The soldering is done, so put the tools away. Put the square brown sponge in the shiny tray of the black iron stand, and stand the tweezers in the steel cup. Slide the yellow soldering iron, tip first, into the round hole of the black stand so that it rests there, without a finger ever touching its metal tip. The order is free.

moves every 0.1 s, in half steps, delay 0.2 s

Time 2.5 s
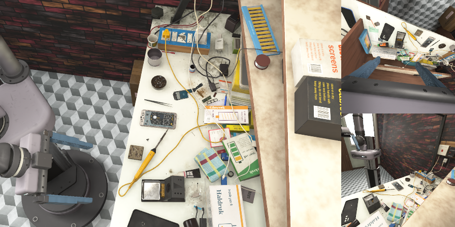C564 R459703306567574509491496600128e370618355

hold
R502504508502500499500
R508512518504502501500
R518526536507502502500
R526538557511504501500
R531548572513504502500
R534552580514502506489
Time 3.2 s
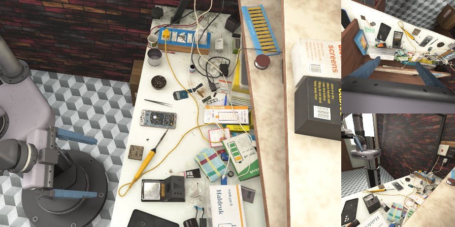C564 R462707311566574511493492599128e370618354

R534556581513500508500
R535558583512500511460
R531556585510500512500
R529556583506500513467
R526558582504500513500
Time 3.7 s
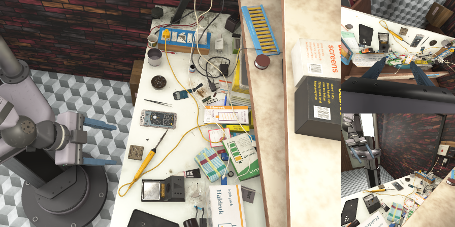C564 R471722333560577519496480598088e375617346

R528558581502500514478
R528558581498502513500
R526558582495502512497
R524558583495502510500
R523558581492504509500
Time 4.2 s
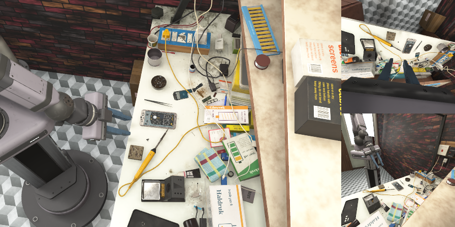C564 R479738355550585518500479598034e393618343

R523556579490504507500
R525556580489506506500
R523554581490508503500
R521556579490508501500
R519554580489510499500
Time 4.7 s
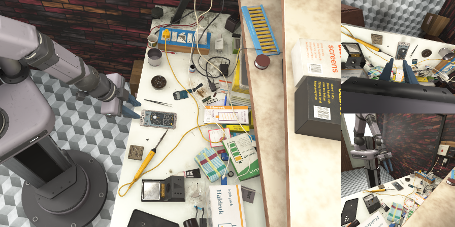C564 R485755377544589508506488599034e413626356

R519556580489512497500
R517554579490512495500
R515552573492514494500
R512540557494512494500
R508528539498508494500
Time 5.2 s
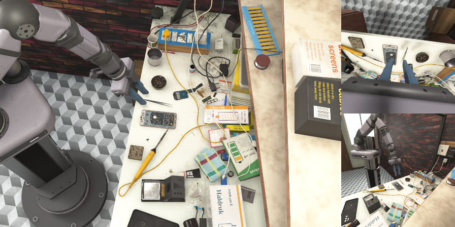C564 R490771398545589494517499599034e423641376

R505514522501504497500
hold
R501500502500500500500
hold
hold
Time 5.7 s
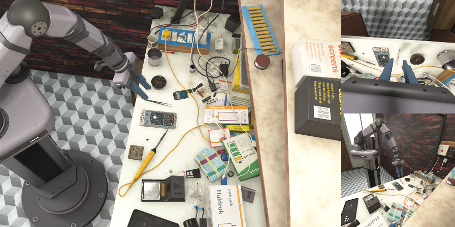C564 R491776405547588489523500597034e425651386

R504506499
R508514498500500500494
R511530496
R518544496500502500500
R518548496
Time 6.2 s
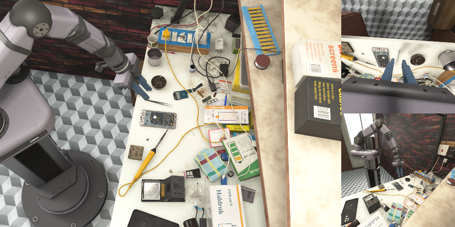C564 R493778405547588489523500597028e426652386

R516542497
R510530497
R506516498
R502506499
hold
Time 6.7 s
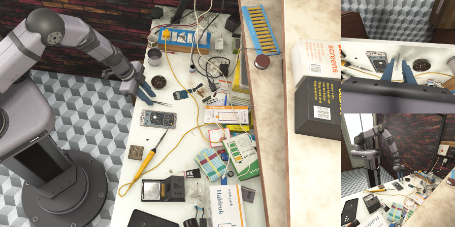C564 R496789404547588488524500597028e431661388

hold
R500500500500500500472
hold
hold
hold
hold
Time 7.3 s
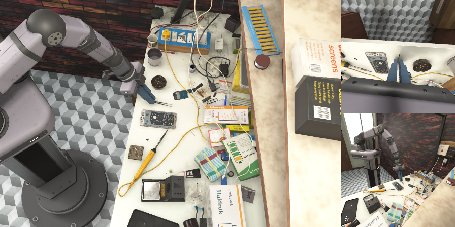C564 R496789404547588488524500597001e431662388

hold
R501492502500496500500
R501484502498492501500
R499470503496478501500
R499462504494460502500
R502458512494444502500
R503460522494434500500
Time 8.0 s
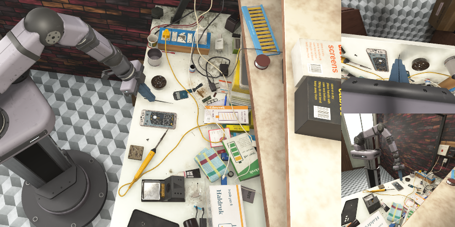C564 R496786405547588491515502599000e431659386

R504464532493428498500
R506470540491428499500
R506472544491428497500
R506470546491430492500
R506470546491430490500
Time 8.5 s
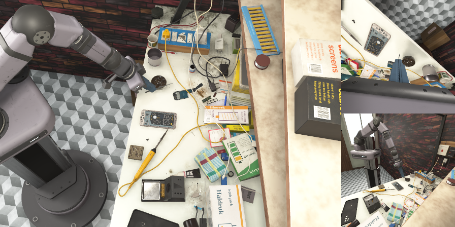C564 R497776412546588515456508589000e429649379

R507474542489432491500
R507476542486432490500
R506476544484432488500
R505478542483432486500
R504480541483432485500
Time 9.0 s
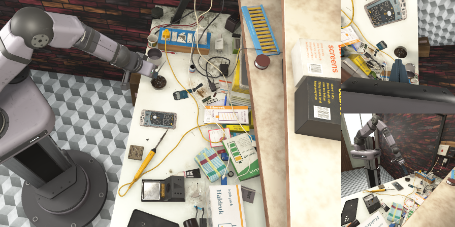C564 R499768423537587533412521542000e430648376

R506480538480432483500
R506480538477434482500
R506482538477436480500
R506484538475436481500
R507484536472436479500
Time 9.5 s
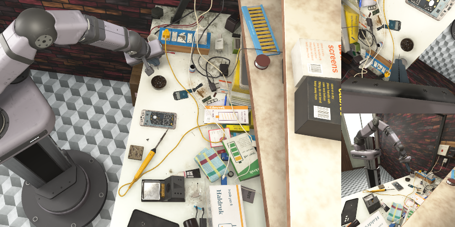C564 R500763434526589537410536476000e431650378

R507484536472438477500
R509484535469440476500
R509486535467442475500
R511488534465444475500
R513490534462444474500
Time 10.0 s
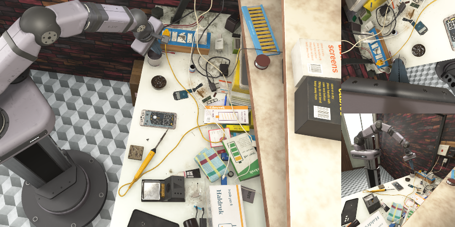C564 R502758444525593527449536422000e430656384

R513490534462448474500
R513490534465454475500
R510490526472466479500
R507494517481478485500
R504496507489488493500
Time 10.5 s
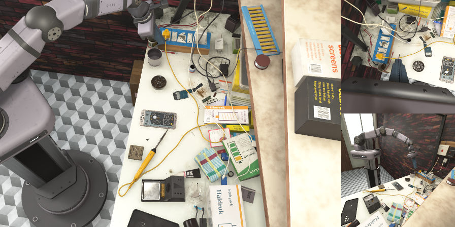C564 R506755453537592510502510401000e428667395

hold
R500500500
hold
hold
R498508501
R497518499
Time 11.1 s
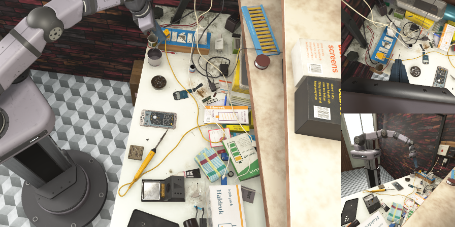C564 R507754455542591506513500401000e426670397

R497536497
R496550495
R496558495
R497554497
R497544499
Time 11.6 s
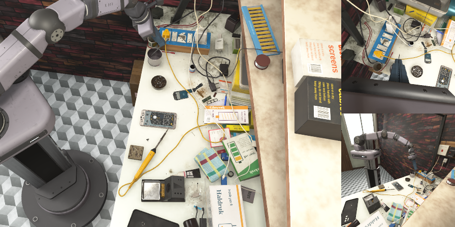C564 R506763454542591505513500401000e427672398

R498532501
R498518501
R500508500
R500504500
R500504500500500500519
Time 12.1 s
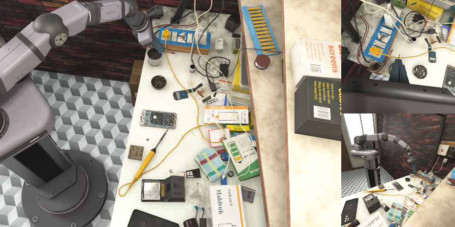C564 R506772454542591506513500401000e428678399

hold
hold
hold
hold
hold
R496490499
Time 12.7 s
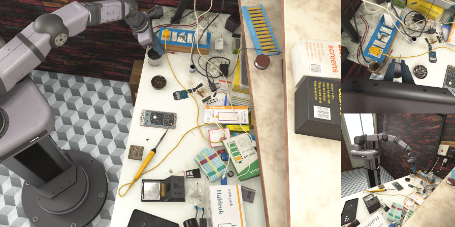C564 R506773454542591506513500401020e428678399

R492480496
R486466490503496503500
R478462476504492507500
R475472449505492509500
R474488424506494511503
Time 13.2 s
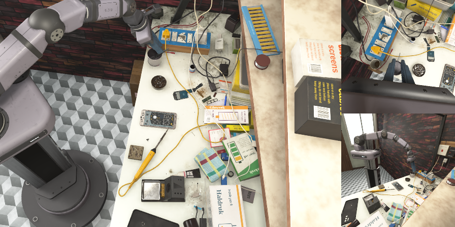C564 R503768452540591508515502401020e427672398

R475502409506498511500
R475510403506500511519
R474514399507502508500
R476512398506506505523
R476512397505508503500
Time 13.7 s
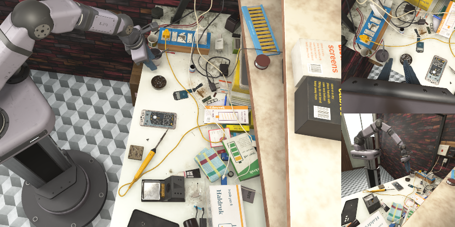C564 R496766430532593515518509402039e427652385

R478514398505508503513
R478514398504510499500
R480512397501512497500
R479512395501512496500
R481512395498514494500
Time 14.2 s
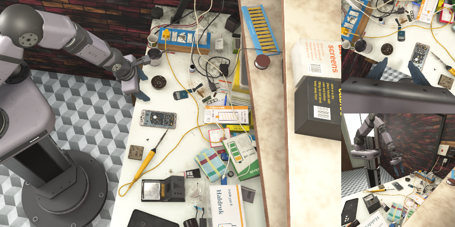C564 R490769403533593517510515402075e427642372

R483512392496514493500
R484510390493514492500
R481510388491516490500
R480512391489516491500
R482512397485514492500
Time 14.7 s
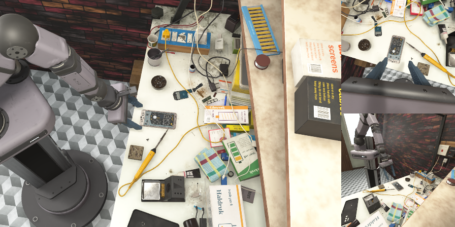C564 R484772374541591510498512401075e427637360

R484510404485514492500
R488508428487512493500
R490506455491508497500
R495504478
hold
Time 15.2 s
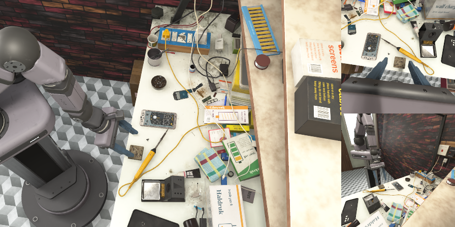C564 R480775350548588495487502401075e429637352

hold
hold
hold
R503510501
R506522500500500500495
R511538501
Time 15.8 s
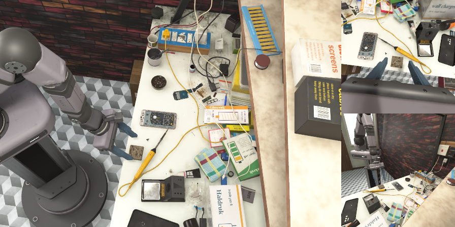C564 R479775349548588493486500401075e430638352

R513550502
R513548500
R511540501
R506526500
R502512499500500500497
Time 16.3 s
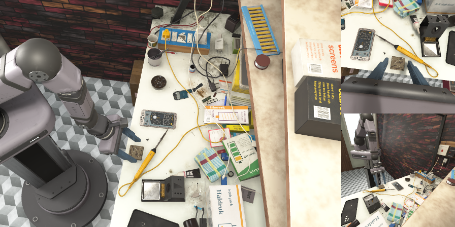C564 R482786349548588493486500401070e438647353

R502504499500500500497
hold
hold
R498500501500500500478
hold
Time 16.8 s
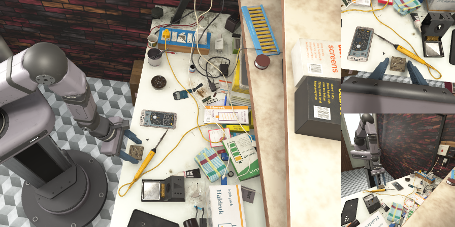C564 R483789349548588493486500401067e440651353

hold
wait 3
R500490500
R502478499502498499500
R504460492506496498500
R510446478508494498500
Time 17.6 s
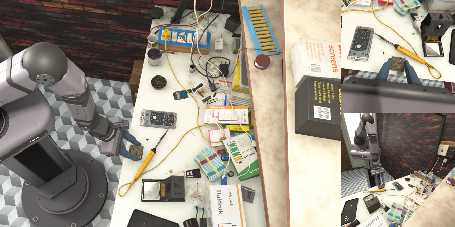C564 R483788349548588493486500401045e440650353

R519448454508494498500
R531458432508494498500
R538474415504494499500
R539488404497494499500
R537500404494492500500
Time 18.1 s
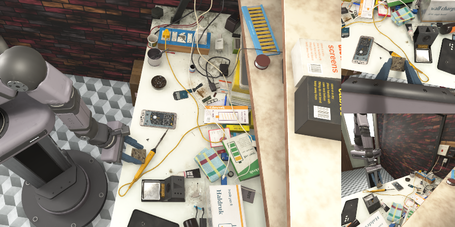C564 R487776340550587501491507401045e433640341

R533508412492490502500
R525512433490490503500
R518510457492492502500
R509504481
hold
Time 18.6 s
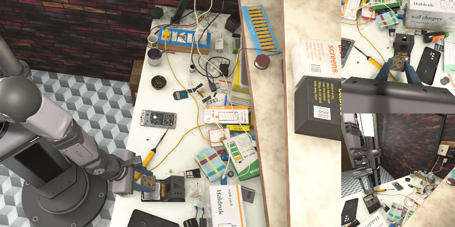C564 R496776316549587501498502400045e433644326

hold
hold
hold
hold
R502508499
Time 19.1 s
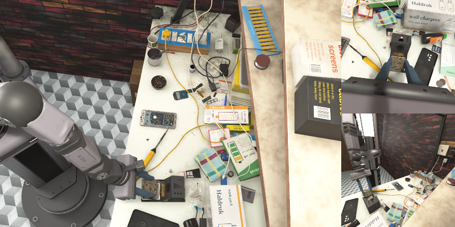C564 R497777313548588500500500400045e433645325

R506516500
R506526500
R506532498
R504530499
R502524499
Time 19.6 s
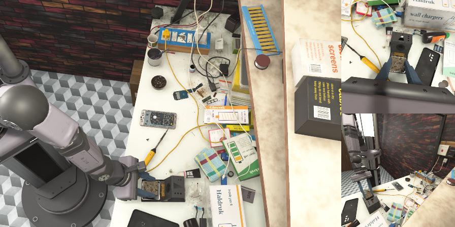C564 R498781313548588500500500400045e435648324

R502516499
R502508499
hold
R498502501500500500513
hold
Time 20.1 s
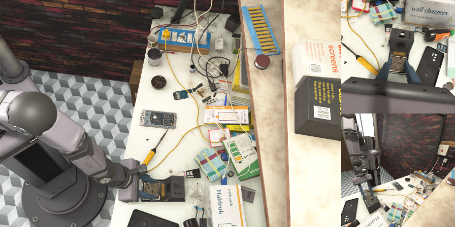C564 R498786313548588500500500400045e438652323

hold
hold
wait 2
R498490501499498498500
R496480501499494498500
R494466506499480492500
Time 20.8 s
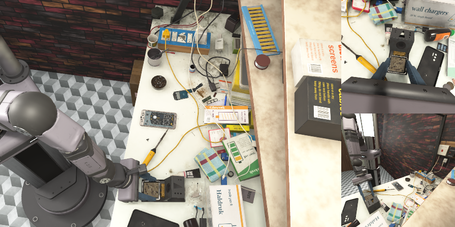C564 R498786313548587500500500400058e438652323

R490456516500466487495
R486462536504450486500
R487476557508438485492
R486490569510430486500
R485498572511430488500
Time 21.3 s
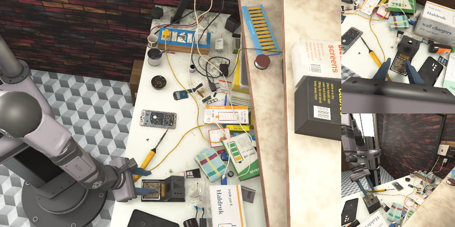C564 R495776321554581521536500407047e432647318

R481502567510432491500
R481502560506436492500
R484500543503450495500
R488500527501468497500
R493502513500484500500
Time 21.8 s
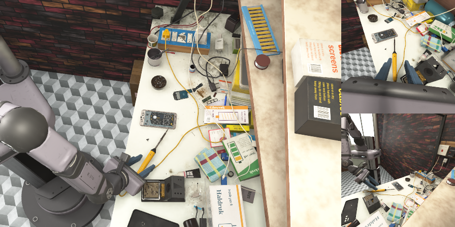C564 R492776336540575553580501440047e435653314

hold
hold
hold
R503508501502500499497
R506520505502500499493
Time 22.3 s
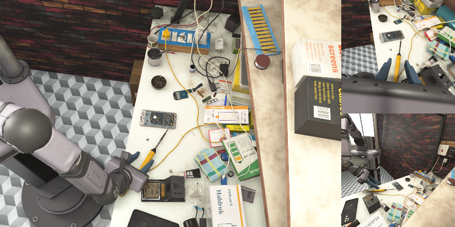C564 R491776339534575557586500449047e436655315

R509536510500502500500
R511546513
R510544512
R509536510
R504524505
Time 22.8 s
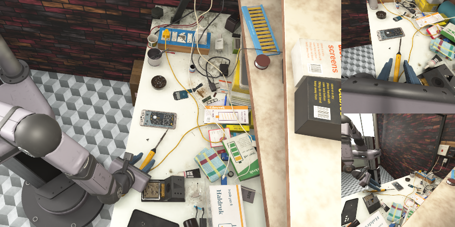C564 R493784341534574558586501448040e440661315

R501512502
R500504500
hold
hold
R500500500500500500460
hold
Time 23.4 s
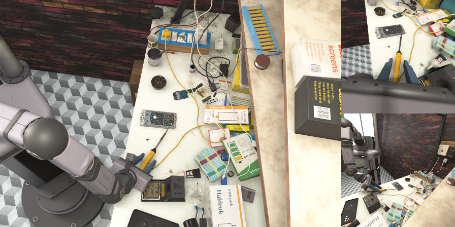C564 R494789342534574558586501448040e442666315

hold
hold
hold
hold
R500494500
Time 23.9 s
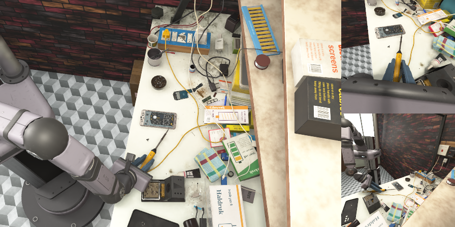C564 R494789342534574558586501448022e442666315

R500484500500504500500
R501470497498510501500
R501460496495518504500
R496458493495526506500
R488462489496530508500
R479468481495532510500
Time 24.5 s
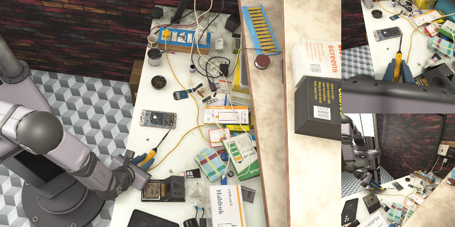C564 R494783341538576553581500442022e440659317

R471474476495534510500
R468476472495534510500
R467478469495532512500
R466480467493532513500
R468482464493534511500
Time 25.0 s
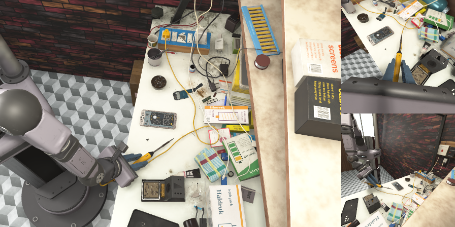C564 R488775336545581537559503420022e432645321

R469482462494534508500
R470484459494534508500
R475488455495534510500
R479490454495534510500
R484494455496532508500
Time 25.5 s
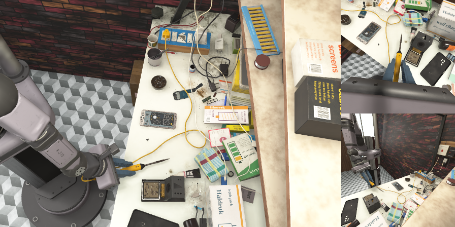C564 R479769326546587517530503405022e423635324

R487496458495530506500
R492498467497522505500
R497500478499514503500
hold
hold
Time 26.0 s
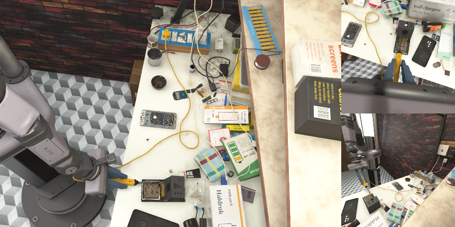C564 R474768315543590502503501400022e419632325

R500498500
hold
hold
R504502501
R511504501
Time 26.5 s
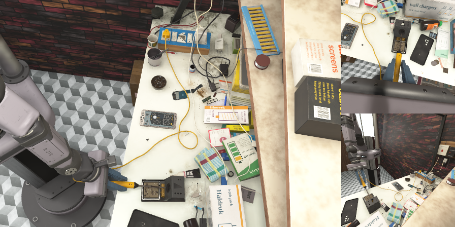C564 R474768313543591500500500400022e419632325

R523508501501500502500
R536510501501498502500
R549514501
R555516501
R557516501499500498500
